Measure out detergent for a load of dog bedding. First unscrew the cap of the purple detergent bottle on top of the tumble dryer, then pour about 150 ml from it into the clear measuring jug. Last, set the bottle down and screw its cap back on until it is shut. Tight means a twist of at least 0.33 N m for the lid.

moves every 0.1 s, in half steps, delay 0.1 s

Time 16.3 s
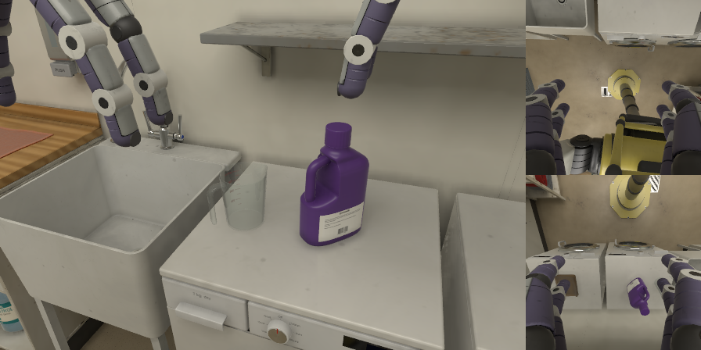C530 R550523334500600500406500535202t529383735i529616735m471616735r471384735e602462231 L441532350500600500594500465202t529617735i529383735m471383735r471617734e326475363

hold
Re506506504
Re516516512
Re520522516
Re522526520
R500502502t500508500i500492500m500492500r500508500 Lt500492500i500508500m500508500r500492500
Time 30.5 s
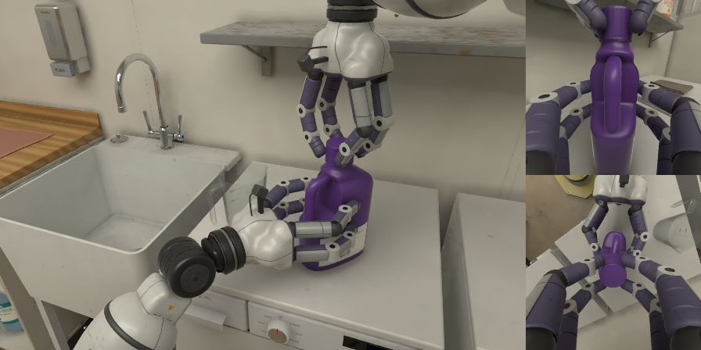C530 R537579419500600500439500579031t529471735i529528736m471526735r471474735e561504304 L535615418586500552552500414076t530553734i529451734m471449734r471555734e388683314

Rt500509497i500488496m500490496r500510496
Rt500521492i500473489m500476489r500526489
Rt500525490i500467485m500470486r500533485
Rm500472488r500530487
hold
Ri500467486
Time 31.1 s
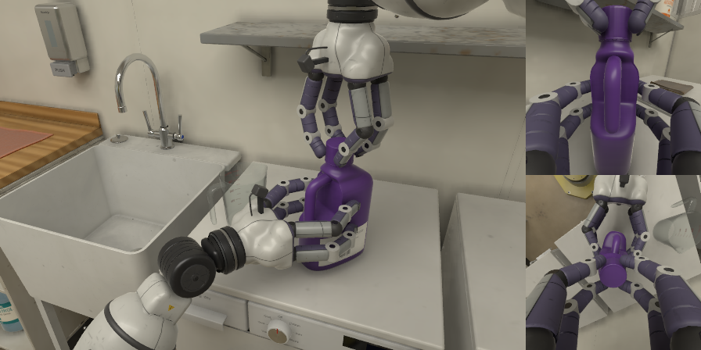C530 R537580419500600500439500579027t530473734i529526734m471521733r471477733e561504305 L535615419586500552552501415076t530553734i529451734m471449734r471555734e388683314

Rt499524490i500465484m500472487r500531486
Rt499527489i500461482m500468485r500535484
R500496500t499530487i500457479m500464482r500539481
Rt499525490i500463484m500470487r500532486
Rt499523491i500465485m500472488r500530487
Rt499526489i500461482m500468485r500534484
Rt499530487i500457479m500464482r500538481
R498496500500494500500t499531486i500455477m500462481r500540480
R498496500500480500500
R500496500502462500500
R500494498502444500500
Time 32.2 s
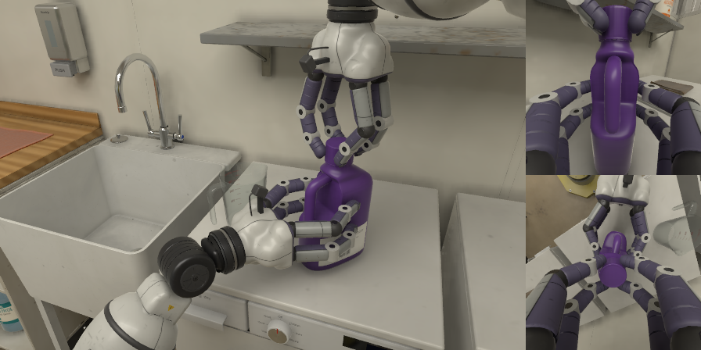C530 R537580420500600500434500575026t531474734i529526734m471519733r471480733e561505305 L535615419585500552552501415076t530553734i529451734m471449734r471555734e388683314

R500494498500424500500i500454477m500466482r500537481 L500504500498502500500
R500494498500408498500
R500494498500402498500
R502494498500400500500
R502494500500400500500
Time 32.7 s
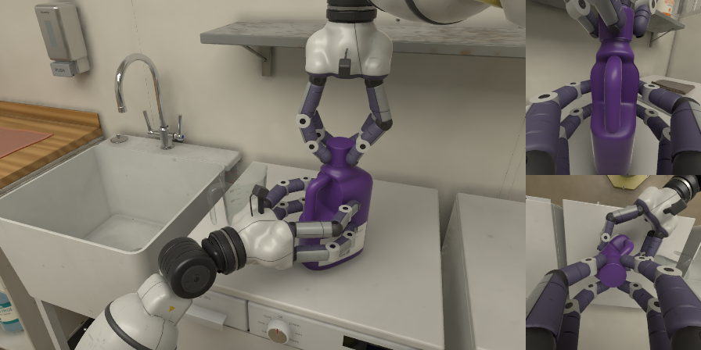C530 R537580419500600500401500514026t532474734i529526734m471518732r471480733e564507305 L535615419585500552552501415076t530553734i529452734m471449734r471555734e388683314

R502494500502404500500
R502494498502404500500
R504494500500402498500
R504494500500404498500i501455478m501466483r501536482e500502500
R504496500502404500500i501455477m501466483r501536482
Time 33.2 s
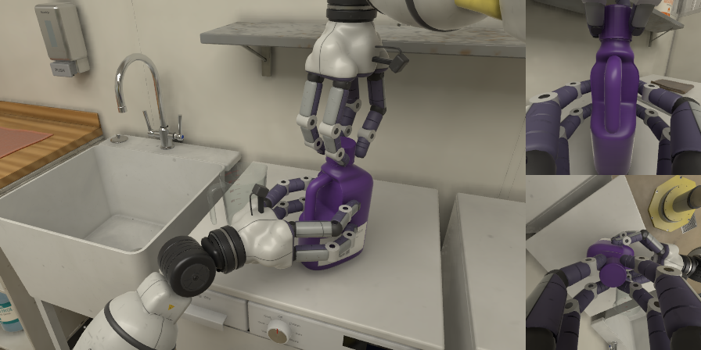C530 R536579419500600499438499422026t532474734i529526734m471518732r471481733e565511307 L535615419585500552552501415076t530553734i529452734m471449734r471555734e388683314

R506494500502404500500i501455477m501466483r501536482
R506494502500404500500i501455477m501466483r501536482
R504496502500402500500i501455477m501466483r501536482
R502496500502402500500i502454477m502466483r502536482
R504496500502406500500i502454477m502466483r502536482
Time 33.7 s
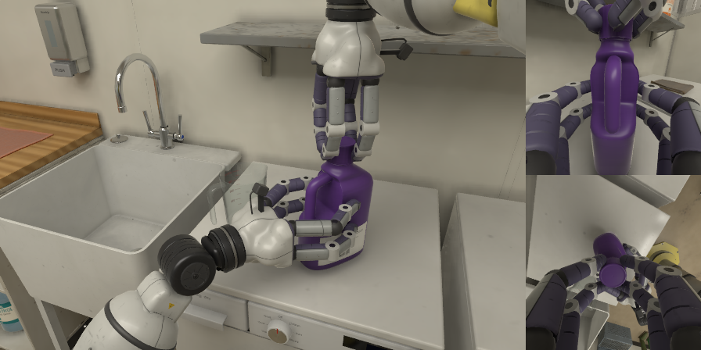C530 R537579419500600499516499401026t532474734i529526734m471518733r471481733e567513307 L535615419585501552552500415076t530553734i529451734m471449734r471555734e389683315

R504496502500406500500i502454477m502466483r502536482
R504496504500404500500i502454477m502466483r502536482
R502496502500402500500t497531486i502454477m502466483r502536482
R502496502502404500500i502454477m502466483r502536482
R502496502502404500500i502454477m502466483r502536482e502498500
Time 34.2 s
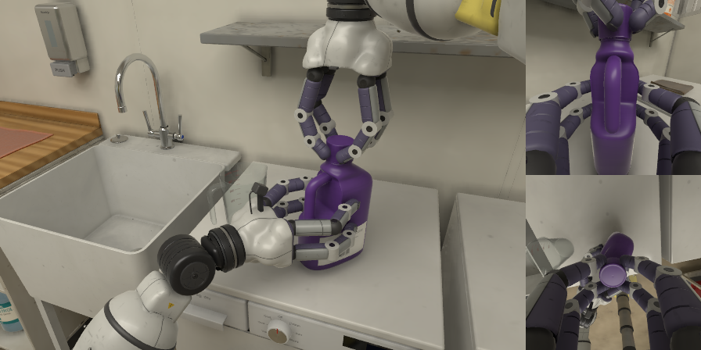C530 R537579419500600500592500461026t532474734i529526734m471518733r471480733e569517308 L535615419585501552552500415076t530553734i529451734m471449734r471555734e389683314

R502494502500404500500i502454477m502466483r502536482
R502494502500404500500i502454477m502466483r502536482
R500494502500402500500i502454477m502467483r502536482
R500494502500406500500i502454477m502467483r502536482
R500494502500408500500i502454476m503467483r502536482
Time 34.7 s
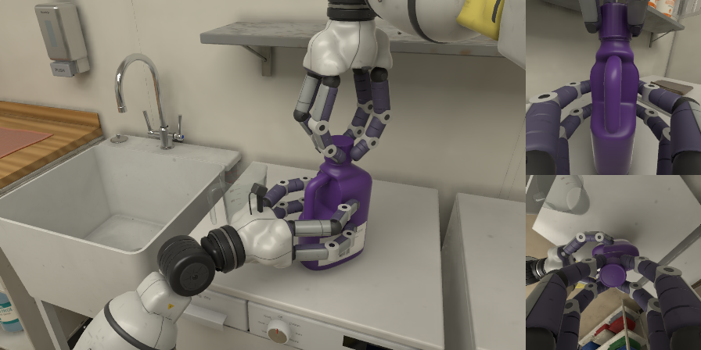C530 R537579419500600500586500550026t532474734i529526734m471518732r471480733e569518308 L535615419585500552552500415076t530553734i529451734m471449734r471555734e388683314

R500494500500412500500i503454476m503467483r503536482
R500494500500428498500i503454477m503467484r503535483
R498498502500450498500i503454477m503467484r503535483 Li501542487m501544487r501457488
R498494502500474500500i503454477m503467484r503535483
R500488500i503454477m503467484r503535483
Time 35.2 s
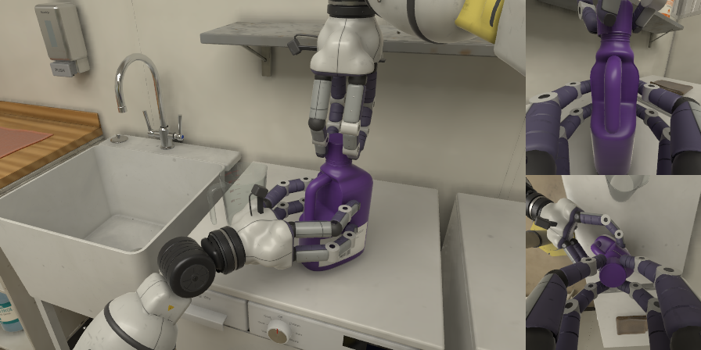C530 R537578419500600500537500593026t532474734i529526734m471518732r471481733e568519309 L535615419586500552552500414076t530553734i529451734m471449734r471555734e388683314

Ri503454477m503467484r503535483
R498498500t497528488i503458480m503471487r503531486
Rt496523491i503465484m503479491r503523490
Rt497522491i503466485m503479491r503523491
Ri503465484m503479491r503523491
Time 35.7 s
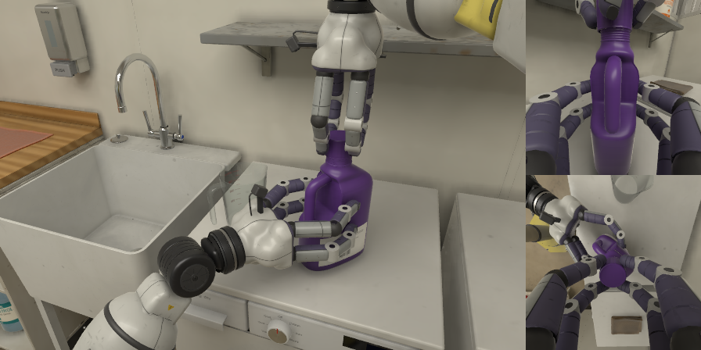C530 R537576419500600500537500593027t531473734i529526734m471519733r471480733e568518309 L535615419586500552552500414076t530553734i529451734m471449734r471555734e388683314

Ri503465484m504479491r504523491
R500494500i504465484m504479491r504523490
R500484500i504465484m504479491r504523490
R500468500i504465484m504479491r504523490
R502452500i504465484m504479491r504523490
R512442496t497524490i504464483m504478490r504524489 L496502502
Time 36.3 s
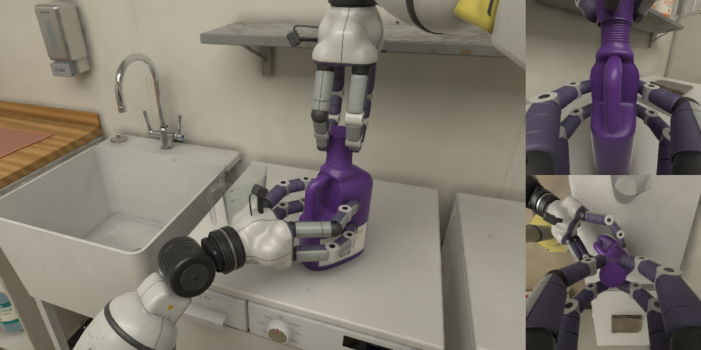C530 R537571419500600500536500593027t531473734i529526734m471519733r471480733e565516309 L535615419586500552552500414076t530553734i529451734m471449734r471555734e388683314

R524440490i504464483m504478491r504524490 L494498500
R532446489i504463483m504478491r504524490 L486488500498500500500
R534452487t497527488i504459480m504474488r504528487 L476478498496498500500
R528462489t497530486i504455477m504469485r504533484 L458462497494496498500
R520472490t497531486i504453476m504467484r504534484 L446448493492494498500i501542487m501544487r501457488
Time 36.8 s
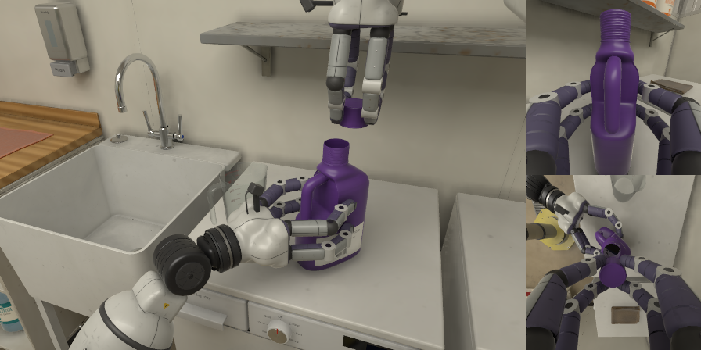C530 R543558417499600500536500593027t531474734i529526734m471519733r471480733e564510307 L532615419585501552552499415076t530553734i529451734m471449734r471555734e387683314

R510486494t497528488i504458479m504472487r504530487 L434448493488492500500
Rt497525489i504462482m504476489r504526489 L426454493486490500500e516502482
Rt497523490i504465484m504480491r504522491 L418458493484488500500e516504478
Ri504464483m504479491r504522490 L412466490482488500500e516504478
Ri504464483m505479491r505522490 L418478493482488500500e527506470
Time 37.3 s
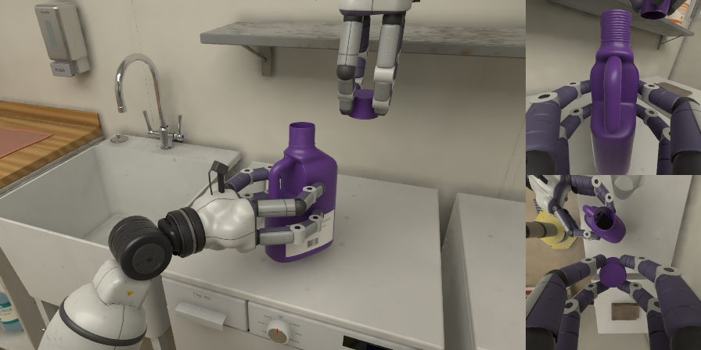C530 R546554416500600500537500593027t531474734i529526734m471519733r471480733e565509306 L511604417581510558559489420076t530553734i529451734m471449734r471555734e389684310

R502500500i504464483m505479491r505522490 L426488495484488500500e549506455
Ri504464483m505479491r505522490 L436490495486488500500e583500436
Ri505464483m505479491r505522490 L450492497486490500500e593494442
Ri505464483m505479491r505522491 L464492497486492498500e540494489
Ri505464483m505479491r505522491 L472492501486494500500e469502541
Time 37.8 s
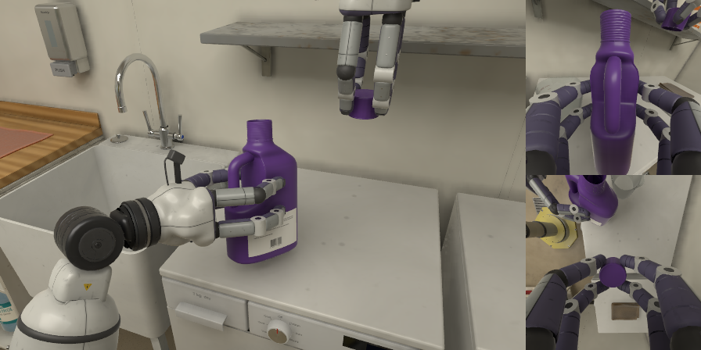C530 R546554416500600500537500593027t531473734i529526734m471519733r471480733e564509306 L493603415576518562565478427076t530553734i529451734m471449734r471555734e401684301

Ri505464483m505480491r505522491 L470492501486494500500e465500549
Ri505464483m505480491r505522491 L472484501482494500500
Ri505464483m505480491r505522491 L474478506474496498500
Rt496523490i505464483m505480491r505522491 L480472512468498497500
Ri505464483m505480491r505522491 L490470516464498497500e556456599
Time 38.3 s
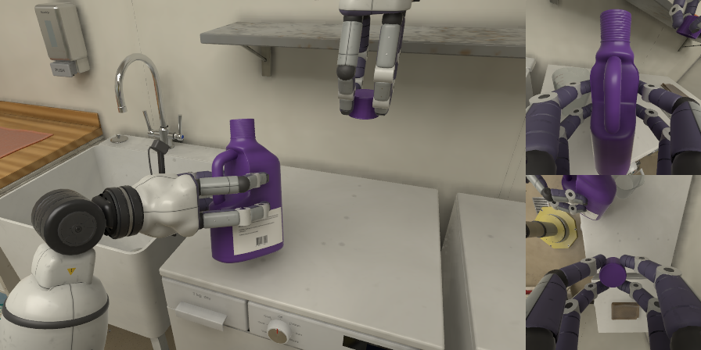C530 R547554416500600500537500593027t531473734i529526734m471519733r471480733e564509306 L486602417573529562568466435076t530553734i529451734m471448734r471555734e403680315

Ri505464483m505480491r505522491 L500466514464498497500e538450615
Ri505464483m505479491r505522491 L500466514464498499500e520450618
Ri505464483m505480491r505522491 L500470510462500497500e512446612
Ri505464483m505480491r505522491 L498472506462500497500e506448598
Ri505464483m505480492r505522491 L498476498464500497500e502452582
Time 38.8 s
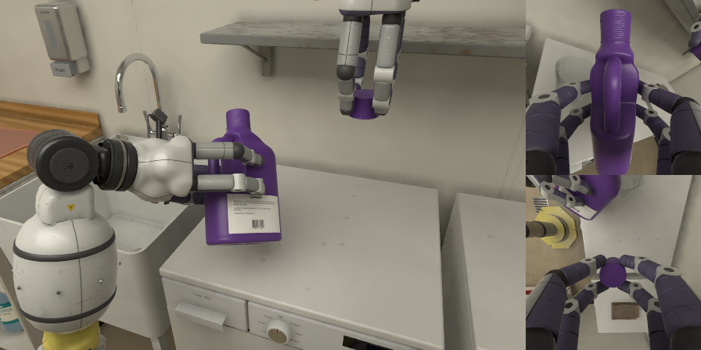C530 R546554416500600500537500593027t530473734i529526734m471519733r471480733e564509306 L485596419574546550567445450076t530553734i529451734m471448734r471554734e408667343

Ri505464483m505480492r505522491 L498480494464500497500e499456572
R500500498i505464483m505480492r505522491 L500484492468500497500e491462564
Ri505464483m506480492r506522491 L498486494474500498500e483470552
Ri505464483m506480492r506522491 L498488494480500498500e483478540
Ri505464483m506480492r506522491 L498490496486502498500e486486526
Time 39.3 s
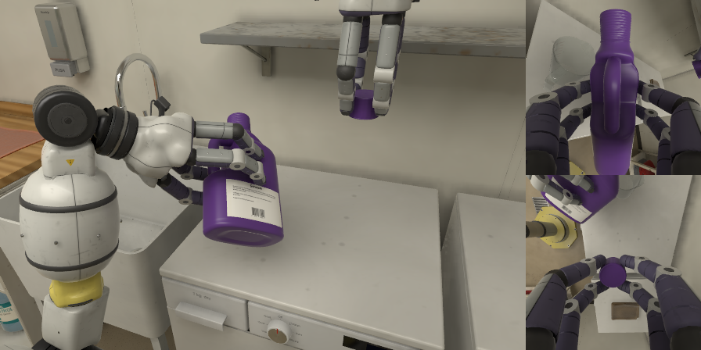C530 R547554416500600500537500593027t530473734i529526734m471519733r471480733e565509306 L485594418574557537567434467076t530552733i529451734m471448734r471554734e404658357

Ri505464483m506480492r506522491 L498492496492502498500e490492516
Ri505464483m506480492r506522491 L498492498494500498500
Ri505464483m506480492r506522491
Ri506464483m506480492r506522491 L500494500496500496500
Ri506464482m506480491r506521491
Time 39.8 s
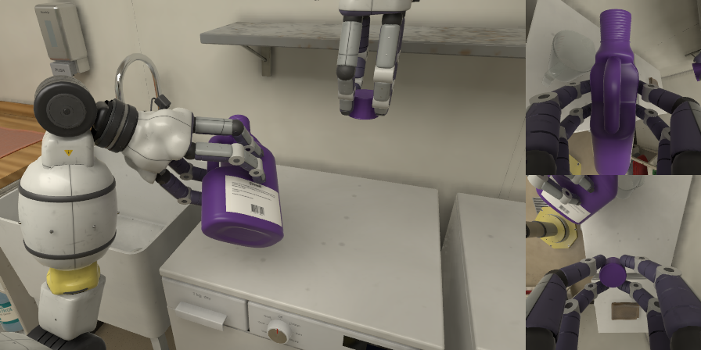C530 R546554416500600500537500593027t530473734i529526734m471519733r471480733e564509306 L485593417574558534567433469076t530552733i529451734m471448734r471554734e402657359

Ri506464482m506480491r506521491
Ri506464483m506480492r506521491 L498492498
Ri506464483m506480492r506522491 L498492498494500498500
R500500498i506464483m506480492r506522491 L498492496
Ri506464483m506480492r506521491
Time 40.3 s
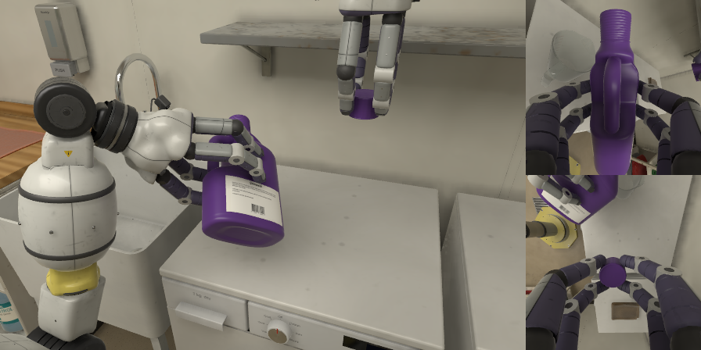C530 R546554416500600500537500593027t530473734i529526734m471519733r471480733e564509306 L485593417574558534567432469076t530552733i529451734m471448734r471554734e403657359

Ri506464483m506480492r506521491
Ri506464483m506480492r506521491
Ri506464483m506480492r506521491
Ri506464483m506480492r506521491 L498494500494500498500
Rt497524490i506464483m506480492r506521491 L498494498492500498500e492500508
Ri506464483m506480492r506521492 L498494498490500498500e482498514
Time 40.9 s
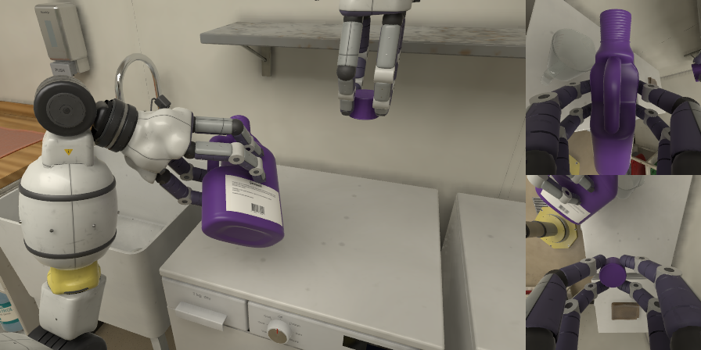C530 R547554416500600500537500593027t531473734i529526734m471519733r471480733e565509306 L485593417575558533566431471076t530552733i529451734m471448734r471554734e402657360

Ri506464483m506480492r506521492 L498496498486500498500
Ri506464483m506480492r506521491 L498498496482500496500e488492516
Ri506464483m506481492r506522491 L500500496478502496500e476490522
Ri506464483m506481492r506522491 L498502500474500496500e470486525
Ri506464483m507481492r507521491 L500502500472500495500i500544486m500545486e472484525
